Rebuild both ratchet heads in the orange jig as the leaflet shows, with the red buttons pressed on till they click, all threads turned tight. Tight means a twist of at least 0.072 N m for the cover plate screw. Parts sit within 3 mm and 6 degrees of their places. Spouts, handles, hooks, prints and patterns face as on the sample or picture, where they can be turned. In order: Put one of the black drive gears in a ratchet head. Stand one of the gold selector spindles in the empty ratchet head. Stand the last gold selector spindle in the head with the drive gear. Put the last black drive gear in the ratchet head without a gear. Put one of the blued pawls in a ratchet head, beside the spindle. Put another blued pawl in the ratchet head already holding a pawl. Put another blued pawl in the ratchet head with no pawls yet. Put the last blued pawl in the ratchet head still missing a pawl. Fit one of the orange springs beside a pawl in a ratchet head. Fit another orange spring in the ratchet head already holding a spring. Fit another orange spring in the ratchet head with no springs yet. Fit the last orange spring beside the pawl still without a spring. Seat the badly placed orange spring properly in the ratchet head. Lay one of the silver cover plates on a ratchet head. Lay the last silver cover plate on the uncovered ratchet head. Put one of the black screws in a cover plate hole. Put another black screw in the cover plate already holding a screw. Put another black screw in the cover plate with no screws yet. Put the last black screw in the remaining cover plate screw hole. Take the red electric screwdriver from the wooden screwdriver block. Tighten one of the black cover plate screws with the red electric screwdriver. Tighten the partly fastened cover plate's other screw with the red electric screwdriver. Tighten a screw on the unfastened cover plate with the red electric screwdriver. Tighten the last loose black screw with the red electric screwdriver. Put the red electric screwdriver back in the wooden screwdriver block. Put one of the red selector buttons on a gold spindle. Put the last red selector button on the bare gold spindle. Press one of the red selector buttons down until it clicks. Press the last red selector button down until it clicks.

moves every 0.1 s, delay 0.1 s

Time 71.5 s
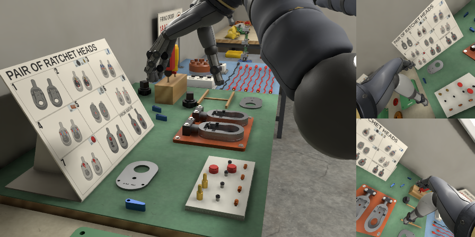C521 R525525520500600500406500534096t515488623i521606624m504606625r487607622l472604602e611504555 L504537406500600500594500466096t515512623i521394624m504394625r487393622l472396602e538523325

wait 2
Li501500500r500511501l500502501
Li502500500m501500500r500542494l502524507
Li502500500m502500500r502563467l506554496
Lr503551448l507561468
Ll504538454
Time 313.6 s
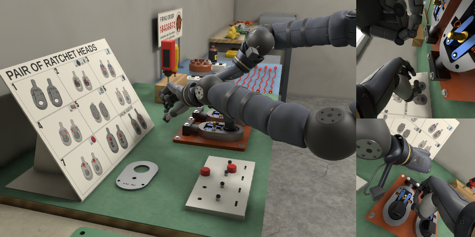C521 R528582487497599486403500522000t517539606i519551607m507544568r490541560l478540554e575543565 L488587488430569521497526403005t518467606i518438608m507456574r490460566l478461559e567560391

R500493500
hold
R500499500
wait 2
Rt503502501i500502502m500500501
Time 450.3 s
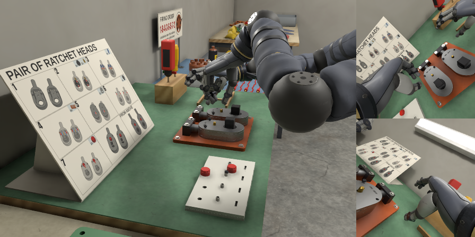C521 R517584534431571484431429484087t515496624i523597625m506597625r490540566l479539560e637569584 L527569465499600501590501455015t515468624i523438625m506439625r490460566l479461559e550541372

L500511450499494500500
L500520452500495500500
L500528455500495500500
L500532457500495500500
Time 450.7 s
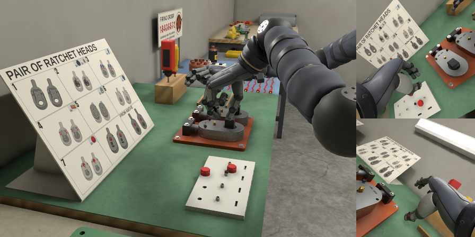C521 R517584534431571484431429484087t515496624i523597625m506597625r490540566l479539560e637569584 L527575444500600501593501463015t515468624i523438625m506439625r490460566l479461559e563542353

L500533459500496500500
L500531461500496500500
L501525469499496500500
L501516481
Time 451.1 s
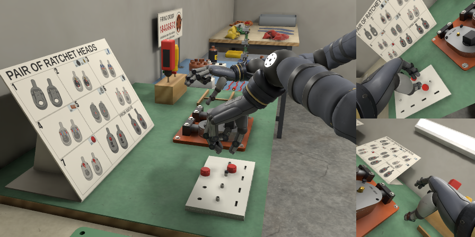C521 R517584534431571484431429484087t515496624i523597625m506597625r490540566l479539560e637569584 L527588427499600500595501469015t515468624i523438625m506439625r490460566l479461559e576541341

L500508491500499500500
hold
hold
hold
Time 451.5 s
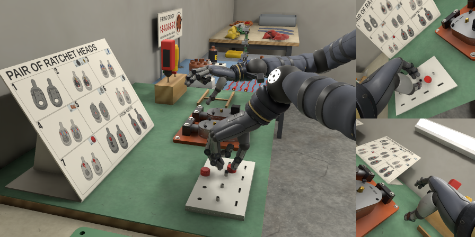C521 R517584534431571484431429484087t515496624i523597625m506597625r490540566l479539560e637569584 L527591423499600500596501471015t515468624i523438625m506439625r490460566l479461559e579540339

L501501501
L501504501
L501508501
L500510500e499499501
L500508500
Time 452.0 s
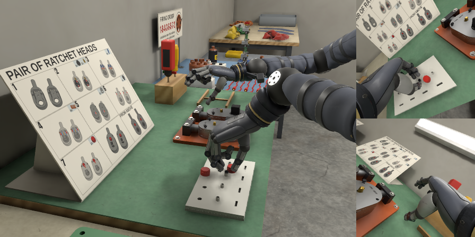C521 R517584534431571484431430484087t515496624i523597625m506597625r490540566l479539560e637569584 L527594423500600500596500471015t515468624i523438625m506439625r490460566l479461559e578541339

L500505500
hold
hold
hold
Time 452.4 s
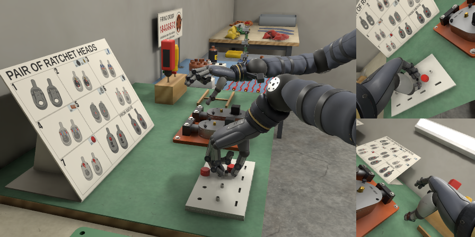C521 R517584534431571484431429484087t515496624i523597625m506597625r490540566l479539560e637569584 L527596423499600500596501471015t515468624i523438625m506439625r490460566l479461559e578541339

Lt500495500i500504500m500505500
hold
Li500505500m500505500
Lt500496500i500505500m500505500
Lt500496500i500505500m500505500
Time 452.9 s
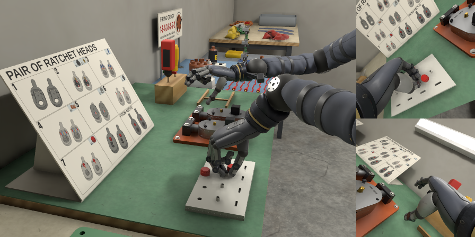C521 R517584534431571484431429484087t515496624i523597625m506597625r490540566l479539560e637569584 L527596423499600500596501471005t515463624i523443625m506444626r490460566l479461559e578541339

Lt500496500i500505500m500501500
Lt500498500i500501500m500502499
Lt500497499i500501499m500502498r500500499l500500499
Lr500500498l500500498
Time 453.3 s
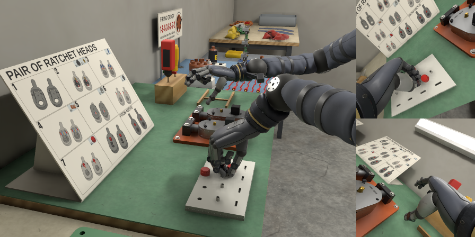C521 R517584534431571484431429484087t515496624i523597625m506597625r490540566l479539560e637569584 L527596423499600500596501471002t515462625i524446626m506445626r490460566l479461559e578541339

Lt501495499i500503499m500505499r500500497
Ll500499498
hold
hold
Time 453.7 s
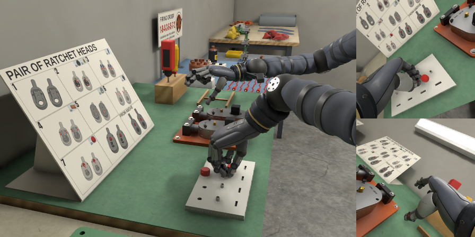C521 R517584534431571484431429484087t515496624i523597625m506597625r490540566l479539560e637569584 L527596423499600500596501471000t515461625i524446625m506447626r490460563l478460557e578541339

L500498500
L500496500
L501493500
L501490500
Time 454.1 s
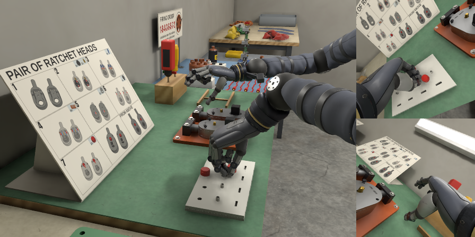C521 R517584534431571484431429484087t515496624i523597625m506597625r490540566l479539560e637569584 L527595423500600500596500471000t515461625i525446626m506448626r490460563l478460557e578540339

L500487501
L500481502
L500472504500501499500t500497499i499503500r499499499
L501472514500503499500
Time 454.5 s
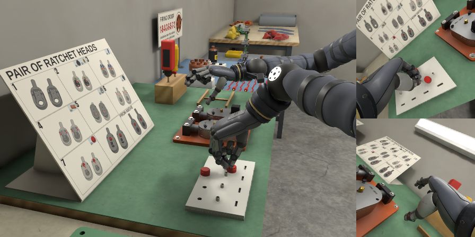C521 R517584534431571484431429484087t515496624i523597625m506597625r490540566l479539560e637569584 L527586424500600500595500470000t516459624i524447626m506449625r490460563l478460557e577538339

L501479528500505500500
L501488542500507500500t500497499m500502499
L501495551500509500500
L502499555500511500500e464511542
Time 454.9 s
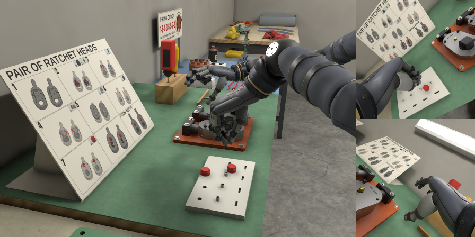C521 R517584534431571484431430484087t515496624i523597625m506597625r490540566l479539560e637569584 L528580440500600500592500461000t515458624i524448626m506449625r490459562l478460557e565543351

L503500555500511500500
L503500554500510500500
L503500555500510500500
L503500555500510501500
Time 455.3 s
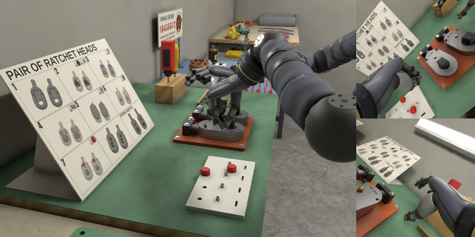C521 R517584534431571484431429484087t515496624i523597625m506597625r490540566l479539560e637569584 L529580464501600500585499447000t515458624i524448626m506450625r490459562l478460557e552547371

L502499555500510501500e481502547
L502500554501511500500e485501547
L503499555501511500500e488500547
L503500554500510500500e491500548
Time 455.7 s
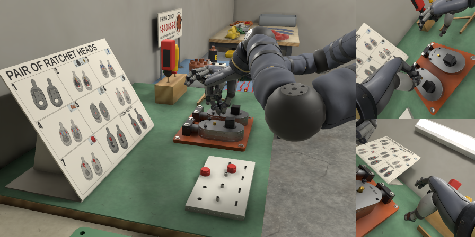C521 R517584534431571484431430484087t515496624i523597625m506597625r490540566l479539560e637569584 L530580485500600500576499435000t515458624i524448626m506450625r490459562l478460557e545547392

L503500555501510501500e494498548
L503500552501510501500
L502500546501509500500
L501504535501506500500
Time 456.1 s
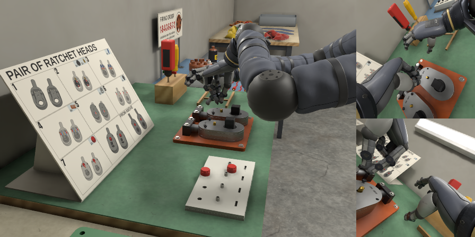C521 R517584534431571484431430484087t515496624i523597625m506597625r490540566l479539560e637569584 L531579508500600500566500425000t516458624i524448626m506451624r490459562l478460557e543546412

L501512520500503500500
L500517508500502500500
L500516501
L500511499
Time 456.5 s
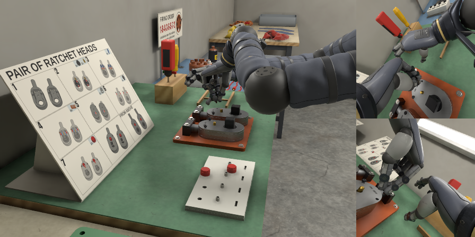C521 R517584534431571484431429484087t515496624i523597625m506597625r490540566l479539560e637569584 L531585516500600499562499421000t516458624i524447626m506451624r490459562l478460557e545549417

L500505499
hold
hold
hold
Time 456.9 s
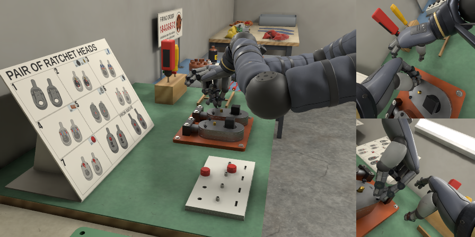C521 R517584534431571484431429484087t515496624i523597625m506597625r490540566l479539560e637569584 L531587516500600500562500421000t516458624i524447626m506451624r490459562l478460557e545550416

L500498496501499500500
L500496491501498500500
L499492479500496500500
L498487468500494500500
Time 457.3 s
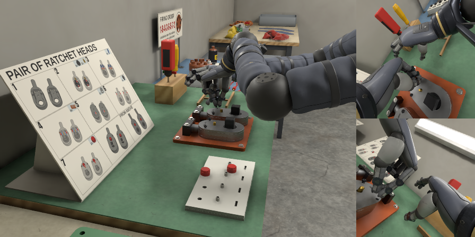C521 R517584534431571484431429484087t515496624i523597625m506597625r490540566l479539560e637569584 L531584509500600500565500424000t516458624i524447626m506451624r490459562l478460557e544550412

L497483459500492500500e497490466
L497482455500491500500
L497482454499491500500
L498483454499491500500
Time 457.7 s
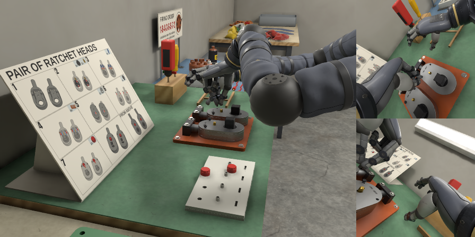C521 R517584534431571484431429484087t515496624i523597625m506597625r490540566l479539560e637569584 L530578493500600501573501432000t516458624i524447626m506451624r490459562l478460557e544546396

L498486454500491500500
L497490454500491499500
L497495454499491499500
L497499454499491500500e513493462
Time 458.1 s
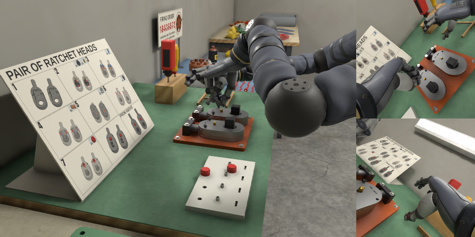C521 R517584534431571484431429484087t515496624i523597625m506597625r490540566l479539560e637569584 L529573473500600501582500443000t516458624i524447626m506451624r490459562l478460557e548545380

L497503455500492500500
L497506455500491500500
L497510454499491499500
L498513454499491499500
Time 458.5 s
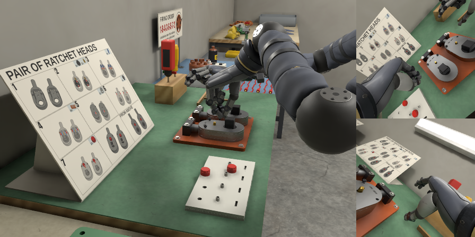C521 R517584534431571484431429484087t515496624i523597625m506597625r490540566l479539560e637569584 L527576453500600500589500454000t516458624i524447626m506451624r490459562l478460557e556543362

L498515455500491500500
L497515455500491500500
L497514458500492500500
L498512463500493500500
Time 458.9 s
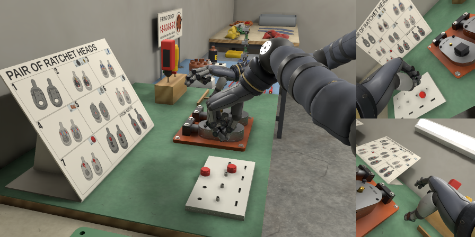C521 R517584534431571484431429484087t515496624i523597625m506597625r490540566l479539560e637569584 L526582434500600500594500466000t516458624i524447626m506451624r490459562l478460557e569542347

L499508475500495500500
L499504487
L499501496499499500500
hold
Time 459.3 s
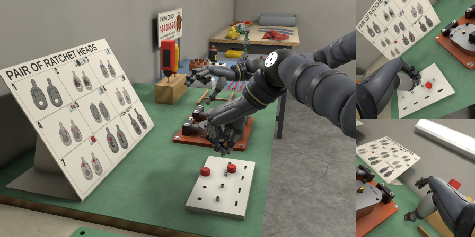C521 R517584534431571484431429484087t515496624i523597625m506597625r490540566l479539560e637569584 L526584427500600500596500471000t516458624i524447626m506451624r490459562l478460557e574540342

L500500500
hold
hold
L499502501
L498504503
